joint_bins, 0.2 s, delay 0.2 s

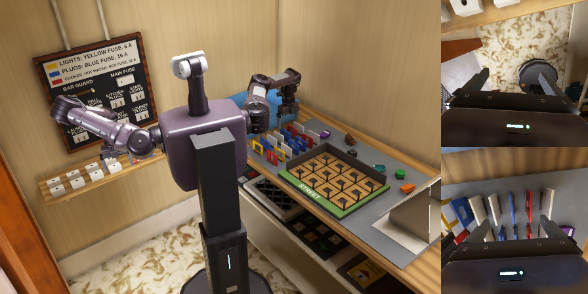R joints 91 21 110 43 77 14 9, 513 -579 124, 0 0 -100, 26 -97 0, 110. L joints -45 128 21 109 -53 16 136, 443 351 151, 0 0 -100, 0 -100 0, 110. Torso joints 749. Base. Camera -1098 226 1189, 80 -20 -56, -30 -95 -8

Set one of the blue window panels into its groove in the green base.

123 126 128 126 125 124 129 130 127 128 128 128 129 127 128 255 129 128 128 128
